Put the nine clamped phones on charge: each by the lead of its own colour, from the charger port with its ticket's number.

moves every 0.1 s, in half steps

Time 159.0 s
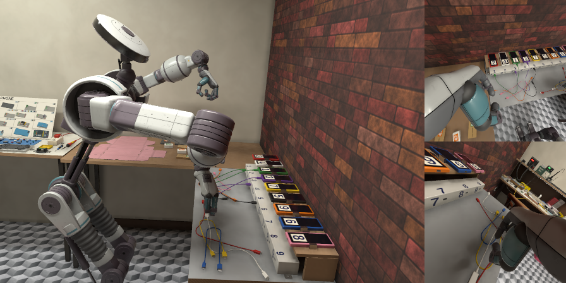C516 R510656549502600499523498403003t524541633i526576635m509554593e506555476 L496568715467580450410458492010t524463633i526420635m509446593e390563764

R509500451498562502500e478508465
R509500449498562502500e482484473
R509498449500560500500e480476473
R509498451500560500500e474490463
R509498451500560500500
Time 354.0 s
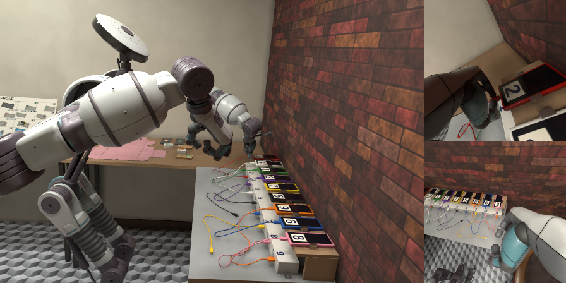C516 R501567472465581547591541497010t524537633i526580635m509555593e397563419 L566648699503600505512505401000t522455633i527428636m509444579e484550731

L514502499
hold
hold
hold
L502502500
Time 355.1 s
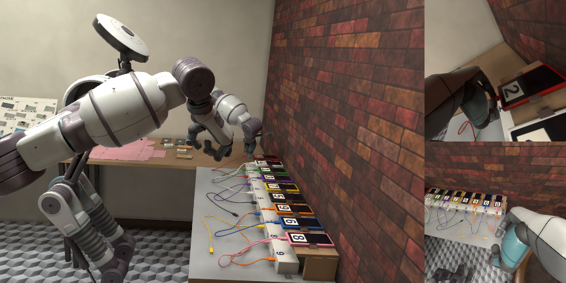C516 R501567472465581548591542497010t524537633i526580635m509555593e397563419 L566648699504600505511504401000t522454632i527429635m509444579e483550732

hold
Lt506479488i504519488
Lt503490495i502510495
Lt500501500i500501500
Li499500500
L502502500i500499500
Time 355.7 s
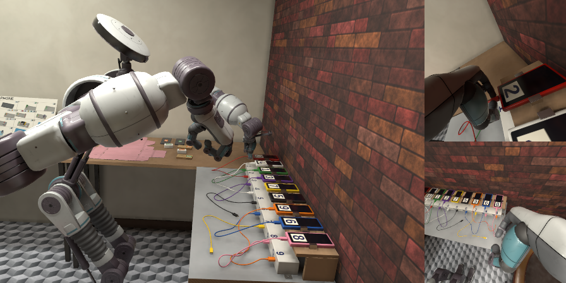C516 R501567472465581547591542497010t524537633i526580635m509555593e397563419 L566648699504600505512505401000t521456632i527429635m509444579e483550732

Lt501500500
Lt501501499i500499499
Lt501503499i500497499
Li499497499
Lt500502500
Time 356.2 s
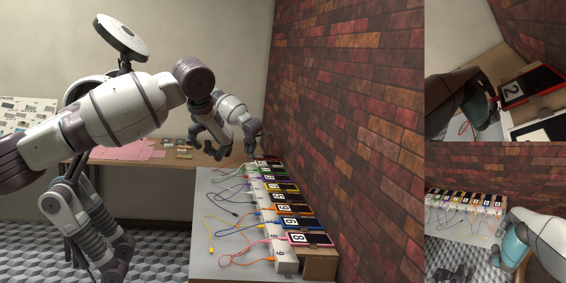C516 R501567472465581547591542497010t524537633i526580635m509555593e397563419 L566648699504600505512505401003t522458632i527426634m509444579e484550731

Lt501501501i500499501m500501506
Li500499501m500500507
Lt502500501m500500507
L498498500m500500507
L494498500500498502500m500501506
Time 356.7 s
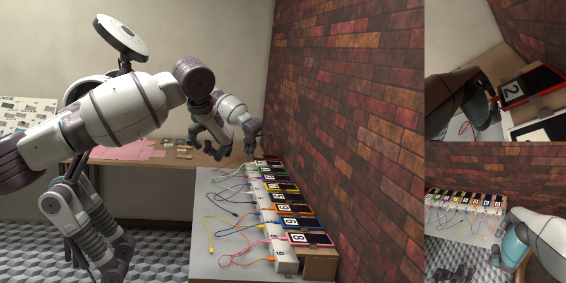C516 R501567472465581547591542497010t524537633i526580635m509555593e397563419 L566648699504600505511505401005t524460633i527424635m509445587e484550731

L488498501498498504500m500501505
L484500501498498504500m500500503
L482500501498498504500
L480500501
L484498501500498502500
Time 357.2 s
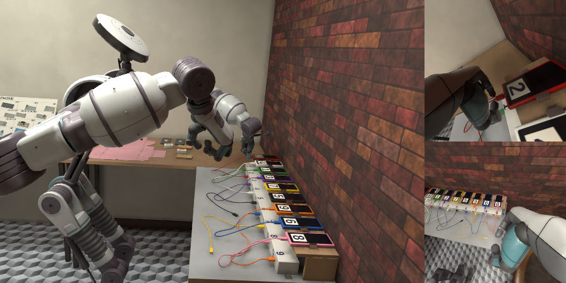C516 R501567472465581548591542497010t524537633i526580635m509555593e397563419 L562648699500600504513504401005t524460633i527424635m509446592e482550733

hold
L500500500
hold
hold
hold
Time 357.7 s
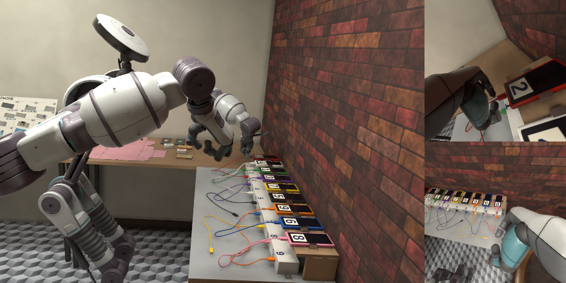C516 R502567472465581547591542497010t524537633i526580635m509555593e397563419 L561648699500600504514504401005t524460633i527424635m509446592e482550733

L500500502498500500500t500498500i500502500
L502500504t500495500i500505500
hold
Li501505500
Lt500497500i501505500
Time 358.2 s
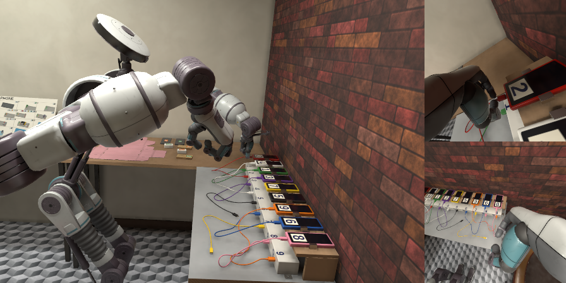C516 R501567472465581547591542497010t524537633i526580635m509555593e397563419 L561648700500600503514503401000t524455633i527429635m509446592e481550734

Li501505500
Lt500497500i500505500
Lt500496500
Lt500501500i500501500
Lt501497498i501504498m500500499
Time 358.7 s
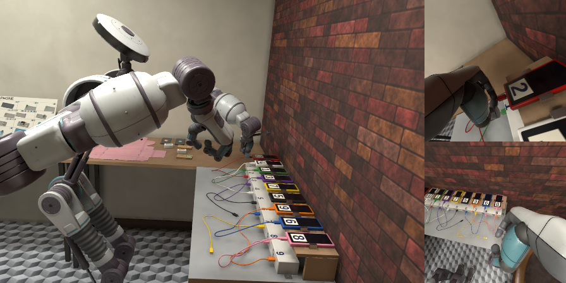C516 R501567472465581547591542497010t524537633i526580635m509555593e397563419 L561648700500600503514503401000t524453634i527433636m509446593e481550734

Lt501497498m500500498
Lt501496498i501504498m500500497
Lt501495498i501504498
Li501505498m500500498
Lt501494497i501505497m500500498
Li501506497
L502502500
L506500500t501492496i501507496m500500499
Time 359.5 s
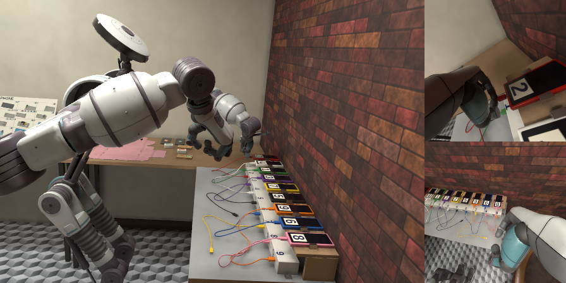C516 R501567472465581547591542497010t524537633i526580635m509555593e397563419 L561648700500600503514503401000t524453633i529435635m509445588e481550734

L512500499
L516498497
L516498497t503491495i501508495m500500499
L514500497
L512500499t504490495i502510494m500500498
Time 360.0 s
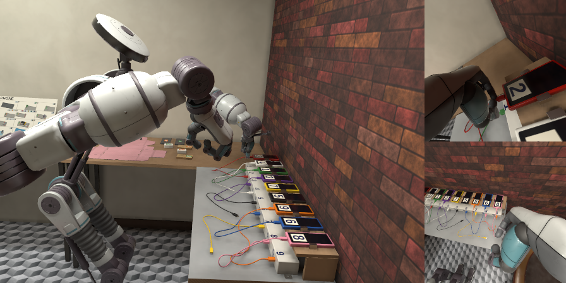C516 R501567472465581547591541497010t524537633i526580635m509555593e397563419 L562648699500600503514503401000t522452633i528434635m509445587e482551733

hold
Lt504489495i502511494
hold
Lt502488494i499512493
L514502499t502493496i498507495m500500501
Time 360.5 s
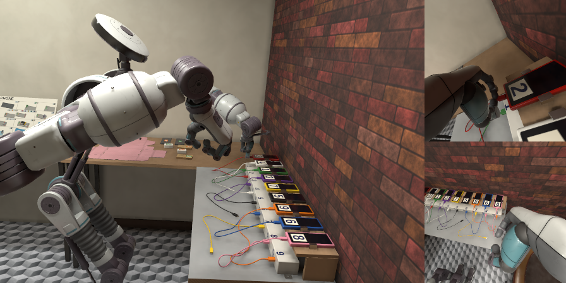C516 R501566473465581547591541497010t524537633i526580635m509555593e397563419 L561648700500600503514503401000t523452633i533435636m509445585e482551733

L514502497t501501499i495499498m500500505
L512500495t502506500i494491500m500500507
L504500498t502508500i496489500m500500506
L498500500t501508501i497490500
L492500500i498495500
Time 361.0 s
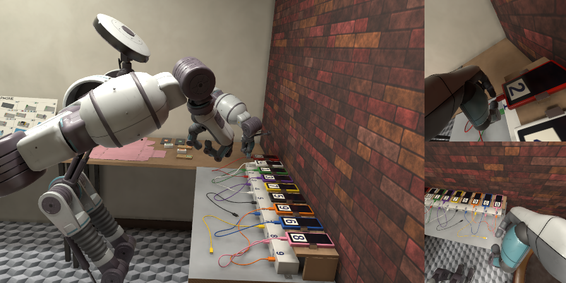C516 R502567472465581548591542497010t524537633i526580635m509555593e397563419 L562648699500600503514503401001t524458633i527426635m509446592e482550733

L490496501t501501500i499500500
L488490501t500499500i500502500
L482476501
L476464495
L475470475500502500500
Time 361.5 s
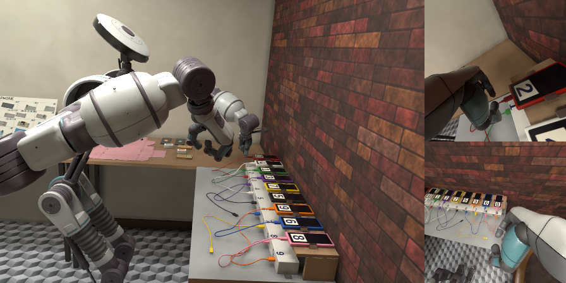C516 R502567472465581548591542497010t524537633i526580635m509555593e397563419 L558643699500600503514503401004t524459633i527425635m509446593e479548736

L477486451500506500500e511490489
L482498423502510502500e529492474
L483504405502512502500e540500464
L480508395500516502500e542500460
L478510395498518502500e542502458
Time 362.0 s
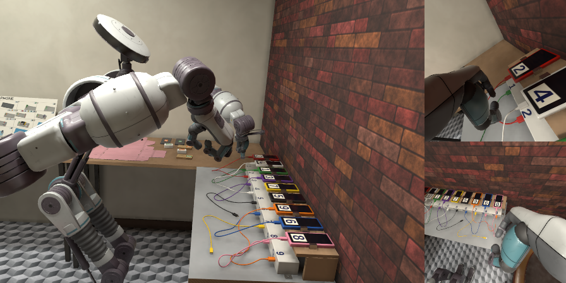C516 R502567472465581547591542497010t524537633i526580635m509555593e398563419 L552642678500600504504504400004t524459633i527425635m509446593e486547729

L480504395498520500500e543500452
L478510395500520500500e545504449
L480508395500522500500e545504445
L480510395498522502500e545506441
L480504395498524500500e543498440
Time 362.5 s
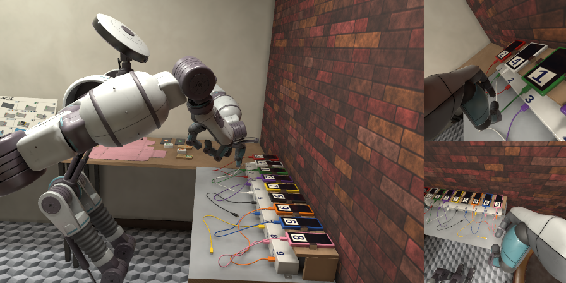C516 R502567472465581547591542497010t524537633i526580635m509555593e397563419 L547644649501600504484504401004t524459633i527425635m509446593e498548715

L478508395500524500500e548476423
L478506395500524500500e547472415
L480506395498524500500e542488420
L478510395498522502500
L480506395498522500500
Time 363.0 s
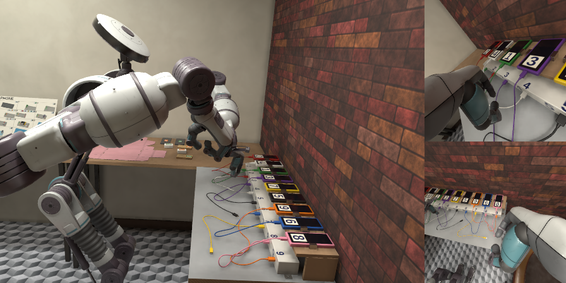C516 R501567472465581547591542497010t524537633i526580635m509555593e398563419 L541646624502600504465504407004t524459633i527425635m509446593e510545693

L480506397498522500500
L478508397500522500500
L480506397500520500500e527502408
L480506399498516500500e523490405
L483512415498512500500e516496423
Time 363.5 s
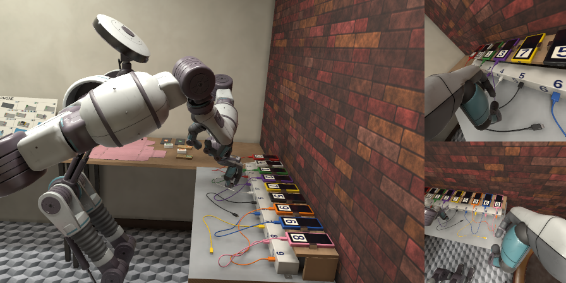C516 R501567472465581547591542497010t524537633i526580635m509555593e398563419 L536648593502600503446504416004t524459633i527425635m509446593e518546669

L486518433500510500500
L491532450500508500500
L492548464498508500500
L497556480
L500558492
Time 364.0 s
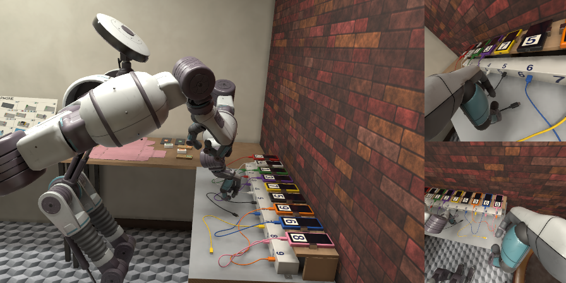C516 R501567472465581547591542497010t524537633i526580635m509555593e397563419 L533658580502600503440504420004t524459633i527425635m509446593e520552656

L500554498
L500542500
L498524500
hold
L500500500
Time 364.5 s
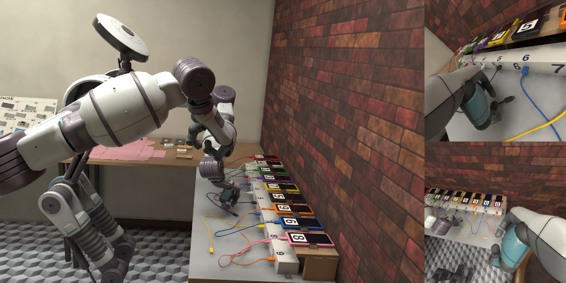C516 R501567472465581547591542497010t524537633i526580635m509555593e397563419 L533667579503600503440504420004t524459633i527425635m509446593e521559654

hold
L502502500
L508510494500502502500
L513518489
L511522489500502500500
L508520494
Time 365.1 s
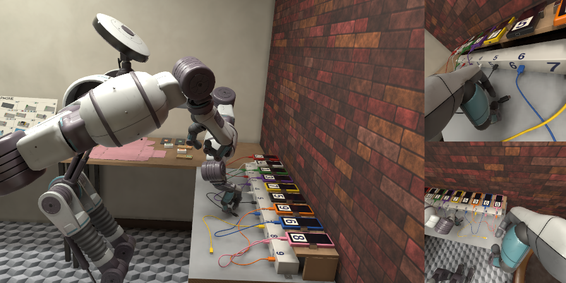C516 R501567472465581547591542497010t524537633i526580635m509555593e397563419 L535670578502600503439503421004t524459633i527425635m509446593e521561653

L504518498
L500516500
L498510500
L500504500
hold
hold
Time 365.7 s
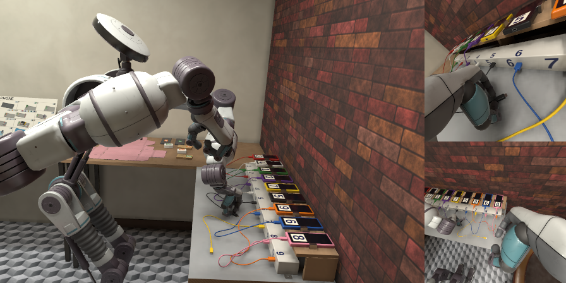C516 R501567472465581547591542497010t524537633i526580635m509555593e397563419 L536673577502600502439503421004t524459633i527425635m509446593e521563652

L500498500t500498500i500503500
L500496500t500496500i500504500
L500496500i501504500
Lt500496500i501504500
Lt500497500i500504500
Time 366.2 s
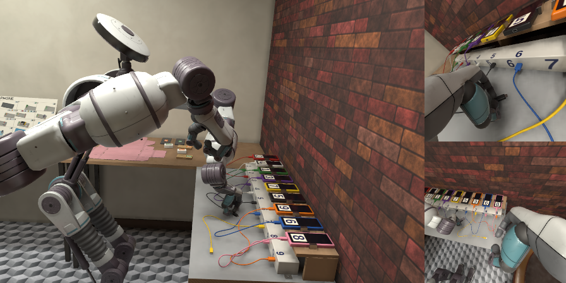C516 R501567472465581547591542497010t524537633i526580635m509555593e397563419 L536673577502600502439503421000t524455633i528430635m509446593e521562652

Lt500497500i500504500
Lt500496500i500504500
Lt500496500
Lt500499500i500500501
Lt501494496i501506496m500500499
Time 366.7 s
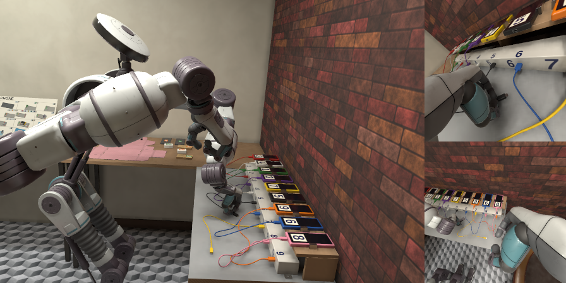C516 R501567472465581547591542497010t524537633i526580635m509555593e397563419 L536673577502600502439503421000t524452634i527433636m509446593e521562652

Lt502486491i503514491m500501496
Lt503480487i504520487
L500498500t504479487i505520487m500500496
L498488502m500500496
L498474502t504478486i505521486m500500496
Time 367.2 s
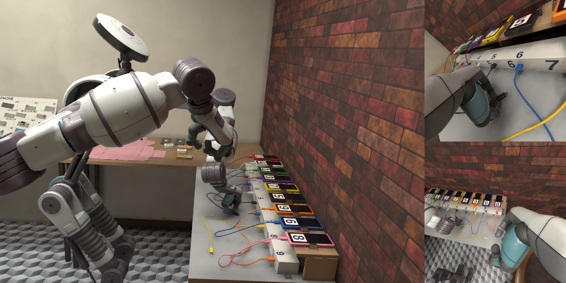C516 R502567472465581547591542497010t524537633i526580635m509555593e397563419 L535671578502600502439503421000t524452634i528434635m509446587e521562652

L498462502i505521486m500500496
L500452500m500500496
L500438500500490502500
L500426500500478504500t504477486m500500496
L506430496500470504500t504476485i505522485
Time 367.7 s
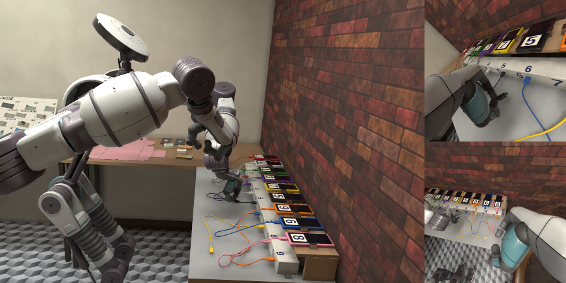C516 R501567472465581548591542497010t524537633i526580635m509555593e397563419 L535655578501600502448502415000t524452634i528434636m509446581e521554655

L510442493502466506500t504475484i505522484m500499497
L514452491502464506500i505523484m500498498e501476476
L521458489502462506500e500456464
L529464484502462506500i505523483e500466462
L533472482502464506500e500474456
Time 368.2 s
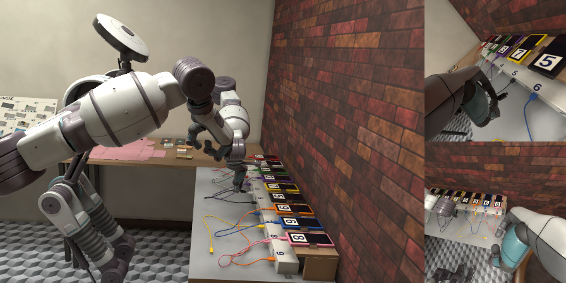C516 R501567472465581547591542497010t524537633i526580635m509555593e397563419 L540643575495600503479502402000t524451634i528434636m509444578e521546649

L539480482502464506500e497472454
L543484480504464504500
L547494479504466504500
L547506481502472504500e502546468
L547516485502480502500e501558480
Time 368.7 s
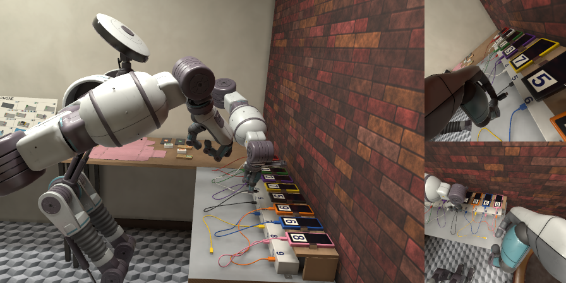C516 R501567472465581547591542497010t524537633i526580635m509555593e397563419 L552641570489599504510505401000t524451634i528434636m509444578e521548637

L542526494500488500500e501562488
L534530498e502562492
L528526500500500498500e500554496
L514518499e500534496
L504506500
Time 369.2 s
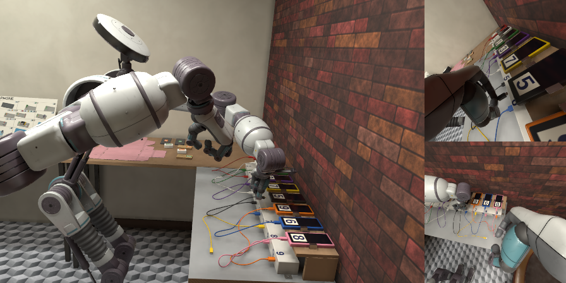C516 R502567472465581547591542497010t524537633i526580635m509555593e397563419 L560647569489599503513505401000t524451634i528434636m509444578e521562635

L500500500500500498500
hold
hold
L504498500498506496500e500486506
L506498500496510492500e502476508
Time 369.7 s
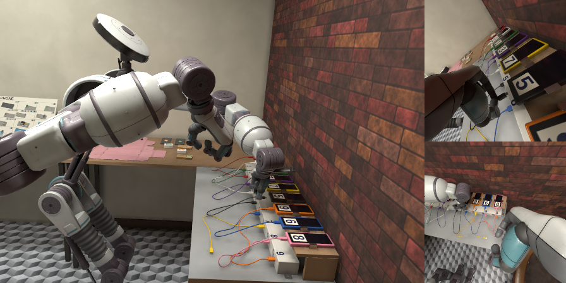C516 R502567472465581547591542497010t524537633i526580635m509555593e397563419 L560647569492600503511503401000t524451634i528434636m509444578e521561635

L506496500493512490500e503468514
L506498500493510490500e501470514
L508496502496506492500
L508498502498504496500
L510502501498502500500
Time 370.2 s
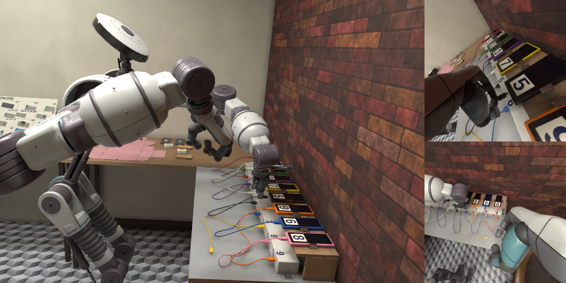C516 R501567472465581547591542497010t524537633i526580635m509555593e397563419 L562647569498600499504499400000t524451634i528434636m509444578e521555638

L512500499
L512500499
L516498501
L522498501
L524500501
